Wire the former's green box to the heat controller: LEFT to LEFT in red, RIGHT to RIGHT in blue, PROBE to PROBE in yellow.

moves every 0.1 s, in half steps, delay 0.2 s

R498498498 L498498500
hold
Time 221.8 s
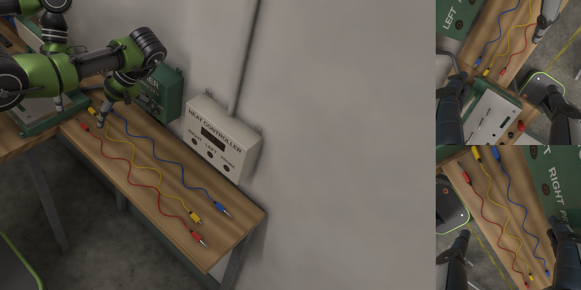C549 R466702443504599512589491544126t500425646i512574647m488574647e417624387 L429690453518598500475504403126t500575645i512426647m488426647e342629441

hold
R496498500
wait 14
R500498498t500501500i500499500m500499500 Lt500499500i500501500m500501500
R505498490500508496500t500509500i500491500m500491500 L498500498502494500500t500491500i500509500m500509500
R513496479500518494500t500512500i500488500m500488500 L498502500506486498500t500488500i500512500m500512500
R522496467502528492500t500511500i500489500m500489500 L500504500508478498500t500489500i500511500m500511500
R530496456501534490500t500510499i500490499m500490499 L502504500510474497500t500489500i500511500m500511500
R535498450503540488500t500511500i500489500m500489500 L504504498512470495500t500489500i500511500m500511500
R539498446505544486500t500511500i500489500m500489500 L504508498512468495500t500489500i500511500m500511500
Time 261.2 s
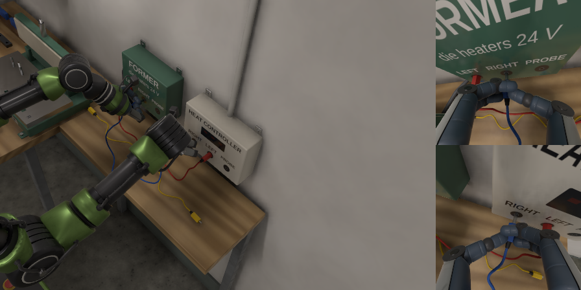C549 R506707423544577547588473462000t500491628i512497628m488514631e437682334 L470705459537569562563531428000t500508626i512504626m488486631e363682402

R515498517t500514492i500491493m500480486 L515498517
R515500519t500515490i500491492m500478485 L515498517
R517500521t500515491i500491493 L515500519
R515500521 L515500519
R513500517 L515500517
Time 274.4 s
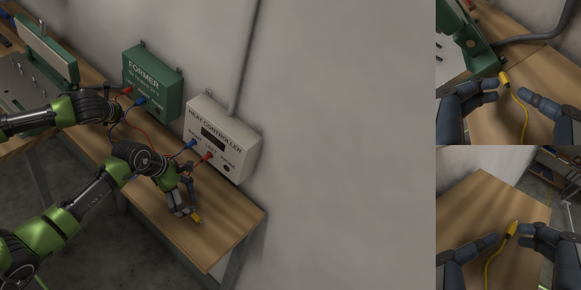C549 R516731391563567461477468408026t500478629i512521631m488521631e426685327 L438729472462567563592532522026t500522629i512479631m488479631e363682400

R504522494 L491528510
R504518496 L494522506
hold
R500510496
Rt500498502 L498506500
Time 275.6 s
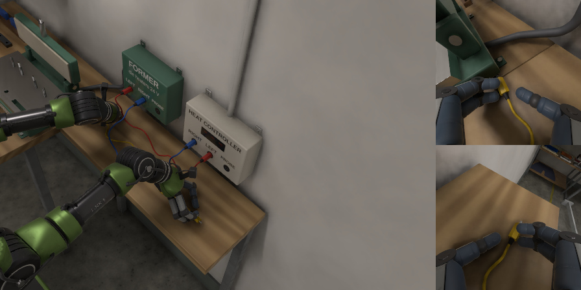C549 R518735391564567462477469408021t500481628i512519631m488519631e427685328 L435735477463567564593531522021t500519629i512481631m488480631e362682401

Rt500503501i500495500m500495500 Lt500496501i500505500m500499500
Rt500503501i500495500m500495500 Lt500496501i500505500
Rt500503501i500495500m500495500 Lt500496500i500505500m500499500
Rt500504501i500495500m500495500 Lt500495500i500505500
Rt500504500i500495500m500495500 Lt500495500i500505500
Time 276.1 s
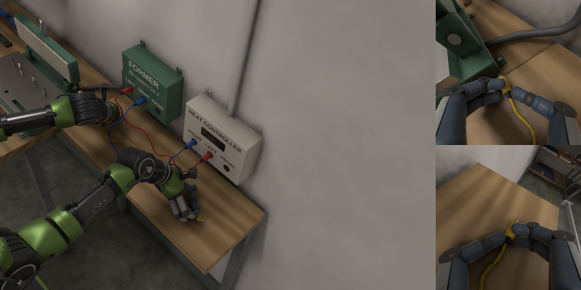C549 R518736390563567461477468408009t500487629i512512631m488514630e427685327 L435736477462567564592531522010t500512629i512488631m488482631e362682401

Rt500501500i500495500m500499500 Lt500501500i500505500
Rt500504498i500498499m500497499 Lt500502500i500505500
Rt500511492i500493495m500490495 Lt500497498i500502499m500503499
R498506496t500518486i500489492m500484491 Lt500494497i500501498m500504498
Rt500517485i500488491m500481489 Li500501498
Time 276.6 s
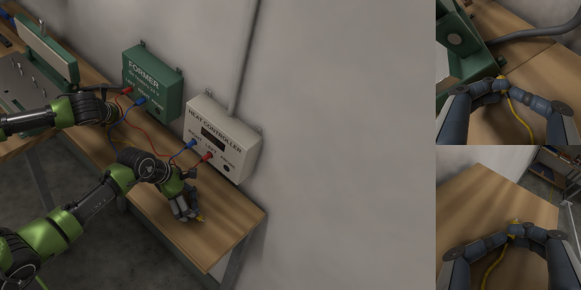C549 R518736390563567461477468408003t500490630i512506631m488514631e427685328 L435736477462567563592532522005t500510629i512493631m488482631e362682401

Rt500515489i500491496m500480488 Lt500496498i500501499m500504499
Ri500490495m500484492 Li500502499m500505498
R496494498 L498490498t500497499
R496478498500500498500 L498472498t500496499i500502499m500506498
R496458496500492498500t500512492 L496454498502506500500t500496498i500503499
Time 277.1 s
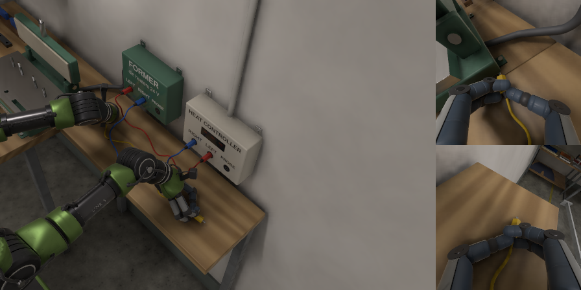C549 R518736390563567461477468408000t500498623i512501626m488511629e427685327 L435736476462567563592532522000t500505627i512495629m488483630e362682401

R496442494502482496500t500511492i500492495m500485492 L496440496502516500500t500495497m500507497
R494436492502472498500t500508495i500494497m500488494 L493436490502528500500t500495497i500504498m500508496
R492438492500462498500t500505498i500497499m500490496 L497432484504536500500t500494497i500504498
R494442494500456496500t500504499i500498500m500492496 L501434474504542500500i500504498m500509496
R494450494500454496500m500492496 L504436468504544500500t500493496i500504498m500509495
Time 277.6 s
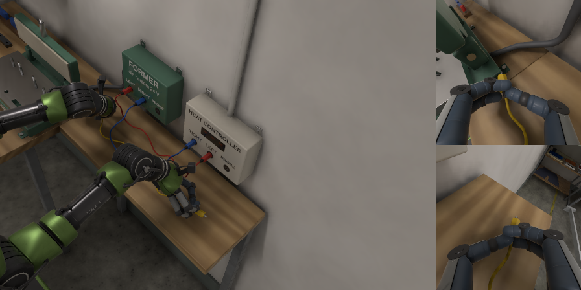C549 R518727390568567468486469406000t500498625i512501627m488510630e424686324 L435726476468567567594532513000t500504628i512496629m488484631e358683400

R496454494500452496500 L508438460504546500500i500505498m500510495
R496454494500452496500 L510438457504546500500t500492495i500505497m500510494
R496456494500452496500 L510436457504546500500t500493497i500505498m500510495
R496454496502452496500 L510438457504546500500t500492495i500505497m500511494
R496458498502452496500 L518442455504546500500t500490493i500506496
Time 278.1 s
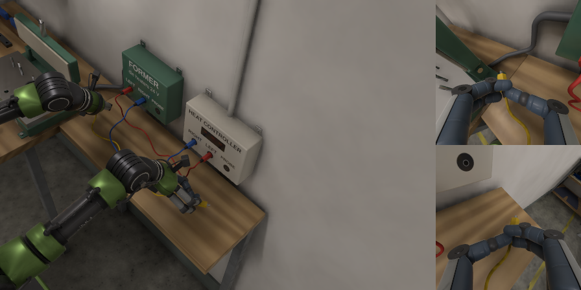C549 R517717389576565492517468407000t500497626i512502628m488510631e418687316 L437713469492565576593531483000t500504628i512497629m488484631e348686395

R500462500502452496500 L533450450504546500500i500507496m500512494
R504470506500452496500 L555462443504546500500t500489492
R509478510500452496500 L577474438504546500500i500507496
R513484515500452496500 L593484433504546500500t500489492i500508496m500513493
R515490515500452496500 L601490433502544500500t500489492m500514492
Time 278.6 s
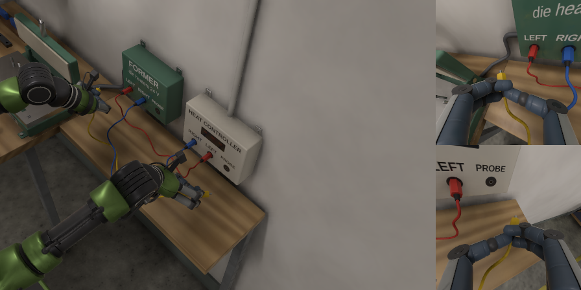C549 R517709390576563519547468418000t500497626i512502628m488510631e416687313 L444703459517563576583532455000t500502627i512497628m488484632e343686392

R515490517500452496500 L603492433502544498500i500509495
R515492517500452496500 L601494435502544498500t500488491m500514491
R515492517502454496500 L591500445502542498500i500510494m500511493
R517494517502458496500 L576510460502538498500t500488491m500512493
R517496517502466498500 L555520479502532500500i500511494
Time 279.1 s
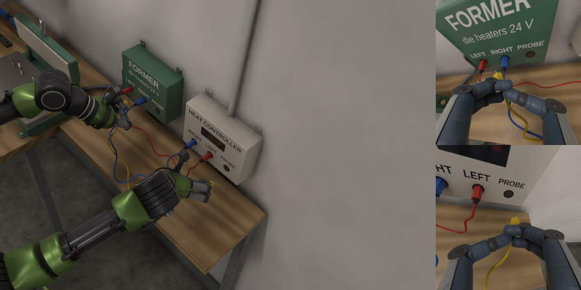C549 R520707394567561543571466438000t500497626i512502628m488510631e421687317 L466701445540561569565534432000t500501626i512498629m488488630e351685394

R515500515500474498500 L534526496502526500500
R511500511500482500500 L518526505502520500500t500488490i500511493m500513492
R507500510500488500500 L506520508t500490493i500509495m500510494
L502510506500506498500t500494496i500506497m500508496
Lt500495497i500505498m500507497
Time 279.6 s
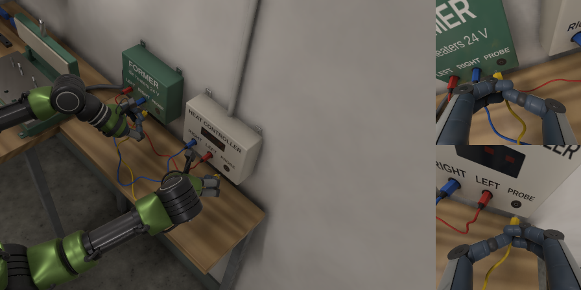C549 R523707398557559557582466453000t500497626i512502628m488510631e429686320 L476705442552560561551535422000t500500626i512498628m488488630e357684396

Lt500494497
L498500500500502500500
hold
hold
hold
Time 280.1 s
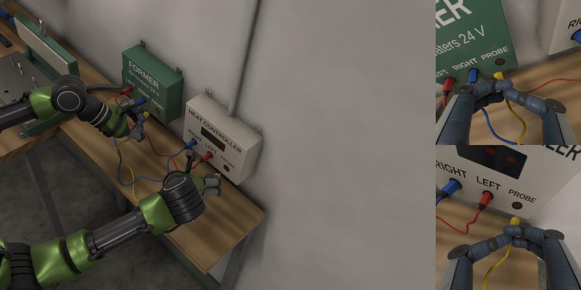C549 R523707398556559558583466456000t500497626i512502628m488510631e431685321 L476706443554560559549534420000t500501627i512498630m488488631e357684396

R502498504498498500500 L500498502496504504500
R504496508 L502498504490508509500
R507496512 L504498506487512511500
R507498512 L506498506485514513500
R507498512498500500500 L506498506485516515500
R507496512 L506496508487516515500
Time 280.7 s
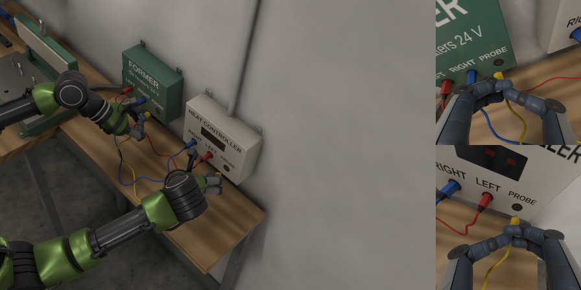C549 R524707399555560558583466457000t500497626i512502628m488510631e432685322 L477707443554563556546534418000t500501627i512498630m488488631e359683398

R507496510 L509498510489512511500
R507496510 L509498512492508508500
R506498508 L509498512
R506498508 L509498510498502502500
R504498506 L506498508
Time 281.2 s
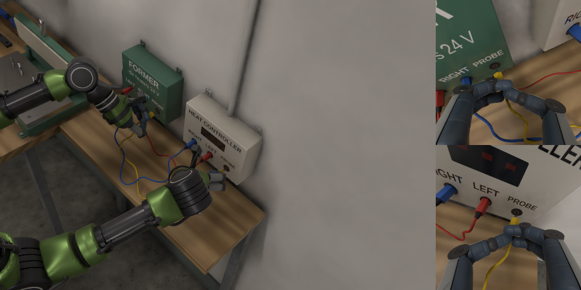C549 R526707402555561558583465457000t500497626i512502628m488510631e435684323 L479707445553573543534529410000t500501627i512498630m488488631e366681402

R504498506 L504498506
R502498506 L502498506
R504498506 L504498506t500492495i500507496m500508496
R504498506t500507496i500495497m500490494 Lt500493496
R504498508t500509494i500494496m500489493 L504500506t500491494i500508495m500509495
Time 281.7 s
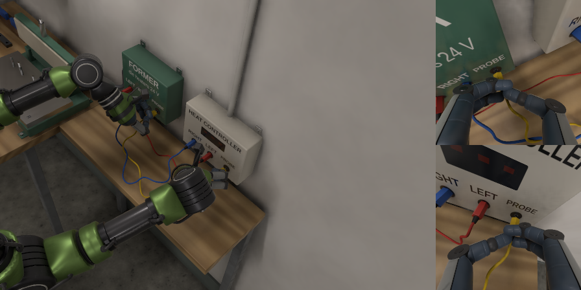C549 R527707403555561558583465457000t500497626i512502628m488510631e436684324 L481707446553574542533528410000t500501627i512498630m488488631e368680404

R504498508t500510493i500492495m500487492 L504500508t500489492i500509494m500511494
R506500508t500512491i500491494m500486491 L506500508t500487490i500511493m500512493
R506500508t500513491i500490494m500484491 L507498510t500486489i500512492m500514492
R506500508t500515489i500489493m500483490 L509498510t500484487i500513491m500515491
R509500510 L509498512t500484486i500513491m500516490
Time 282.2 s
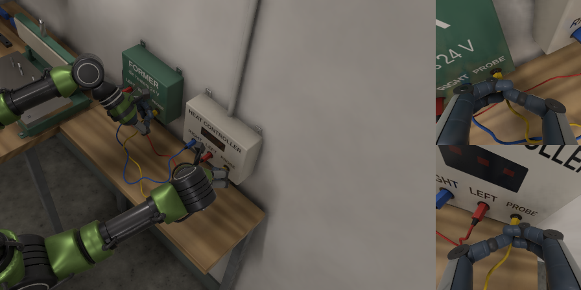C549 R528707404555561557583465457000t500497625i512501628m488510631e437684325 L481707447553574542533528410000t500501627i512498629m488488631e369679404

R510500509
R511498511 L509500514t500484487
R513498511 L509500514
R513498513 L511500515
R515498513 L513500515
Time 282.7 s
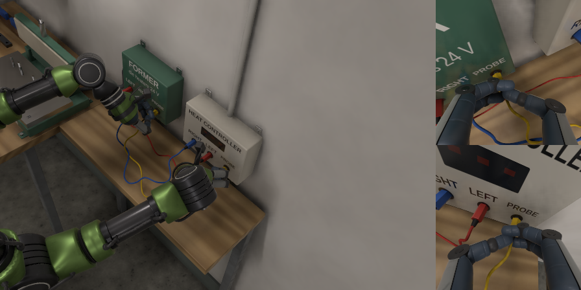C549 R528707404555561558583466457000t500498625i512499627m488510630e438683325 L482707447553574542533528410000t500500626i512501628m488488630e370679405

R513500513 L513500515
R511498511
R510498509
R509498510 L507498510
R508498508
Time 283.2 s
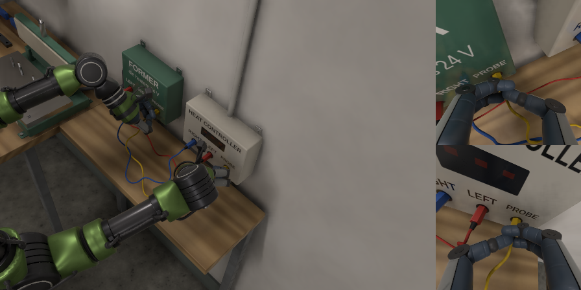C549 R529707405555561557583465457000t500498624i512499627m488510630e439683326 L482707448553574542533528410000t500500626i512501628m488488630e371678405

hold
hold
R504498506t500513491i500492494m500484490 L502498506t500485489i500510493m500514492
R500498502t500510495i500494497m500487493 L500498502t500488492i500508495m500512494
R498498500t500507497i500497498m500489494 L498498500t500491495i500505497m500509496
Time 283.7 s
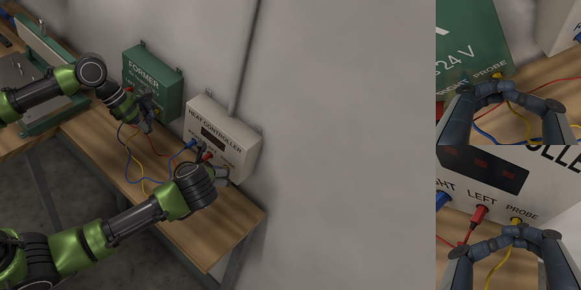C549 R529707405555561557583465457000t500498624i512499627m488510630e439683326 L482707448553574542533528410000t500500626i512501628m488488630e371678405

Rt500505498i500498499m500491495 L496498498t500493496i500504497m500507496
R498498500t500504499i500498499m500492496 Lt500494497i500503498m500507497
Rt500503499i500498499 Lt500495498m500506497
Ri500498499m500493496 Lt500496499i500503499m500505498
R498498502500498500500t500503499i500499499m500493496 L498500500t500496498i500503498
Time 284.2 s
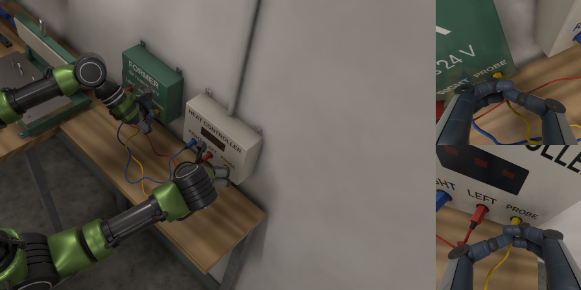C549 R529707405555561557583465457000t500498625i512501628m488510631e438683325 L482707448553574542533528410000t500500627i512499629m488488630e370679405

Rt500502500 Lt500498499i500502499m500504498
Rm500493497 Lt500499500i500502499m500503498
Rm500494497 Li500501499
Rt500500501i500501500m500495497 Lt500501501i500499500m500502499
Rt500492502i500508501m500501498 Lt500509501i500492500m500498499
Rt500484503i500515502m500508499 Lt500517501i500485500m500494499
Rt500482503i500518502m500510499 Lt500519501i500485500m500492499
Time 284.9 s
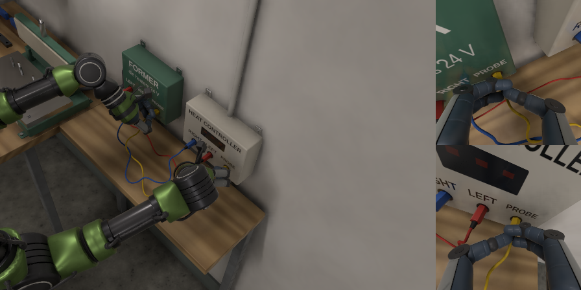C549 R529707405554561558584465458000t500497626i512503629m488511632e438683325 L482707448553574542533528410000t500501628i512497630m488487631e370679405

Rt500486502i500518503m500510500 Lt500515501i500484501m500493500
Rt500493501i500516503m500508500 Li500486502m500494500
Ri500511501m500506500 Li500489501
Ri500504501m500501500 Lt500501500i500492501m500499500
R494492494i500498500m500499500 L494494494i500499500m500501500
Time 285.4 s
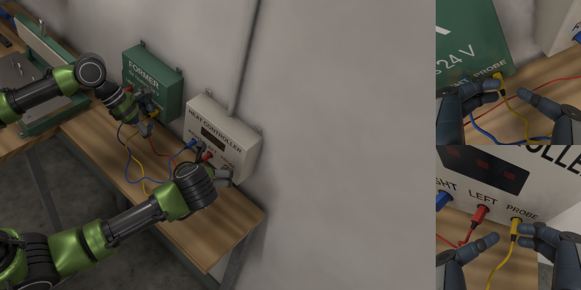C549 R529707405554561558584465458027t500478630i512523631m488522630e438683325 L482707447553574542533528410026t500522629i512479630m488478630e370679405

R483482485502500498500i500496500 L485482485502500498500i500504500
R473472473504500496500i500496500 L473470473504500496500
R460464460506500494500 L460462462508500492500m500501500
R449462449506500494500 L449462449511500487500
R437464435508500494500 L436466433517500483500
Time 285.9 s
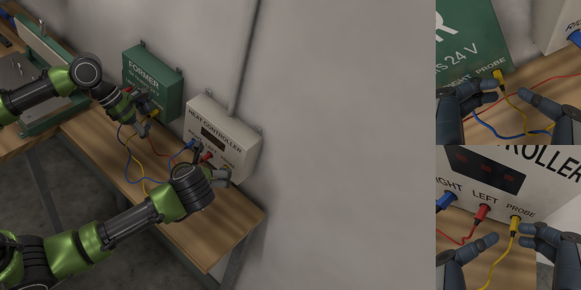C549 R526705403555559559583465457027t500478630i512522631m488522630e436684324 L480704445554572543533529410027t500522629i512478630m488478630e368680403

R430468429508500494500 L430472427521500481500
R430474429508500494500 L428476428521500481500
R437478437506500494500 L435478435519500481500
R447484447506500496500 L445482447517500483500
R462488462504500496500 L460488462513500487500
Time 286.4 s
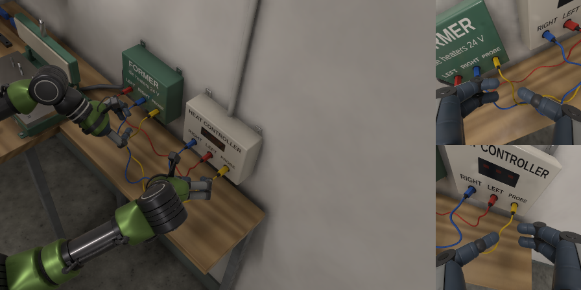C549 R514698389558554561582463455027t500478630i512521631m488522630e422687316 L468698432561560551537536414026t500522629i512479630m488479630e351685394

R477492477 L477494477
R490496491
hold
hold
hold
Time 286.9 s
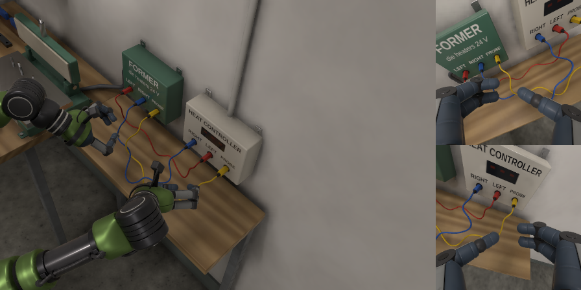C549 R508696383559551563581463455027t500478630i512521631m488522630e412687312 L461696426565552555539539417026t500522629i512479630m488479630e339687390

hold
hold
R498498500
hold
hold
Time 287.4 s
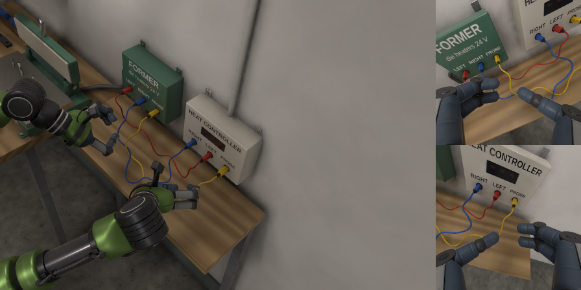C549 R508696383559551563581463455027t500478630i512521631m488522630e412687312 L461696426565552555539539417026t500522629i512479630m488479630e338687390

hold
hold
hold
hold
hold
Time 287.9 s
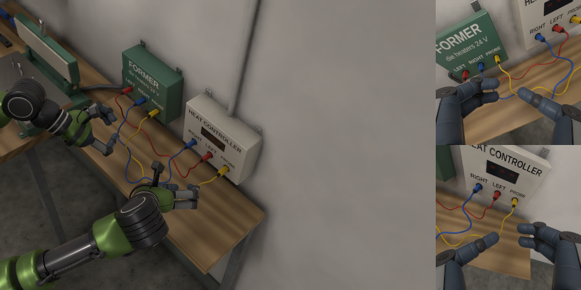C549 R508696383559551563581463455027t500478630i512521631m488522630e412687312 L461696426565552555539539417026t500522629i512479630m488479630e338687390

done
